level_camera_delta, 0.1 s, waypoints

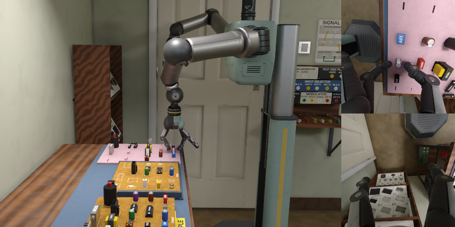R 12 214 1995, 0 100 0, 0 0 -100, 126, tips 0 -75 145, 23 74 147, 0 74 147, -23 74 147. L 20 441 1469, 0 100 0, -100 0 -1, 26, tips 0 22 144, 23 -102 129, 0 -21 147, -23 -101 131. Base. Camera 1237, 0 19 98, 100 -1 0

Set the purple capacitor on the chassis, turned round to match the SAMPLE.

R500500500 L499503500500499500499t500499500i500500500m500500500r500498499 B500500500
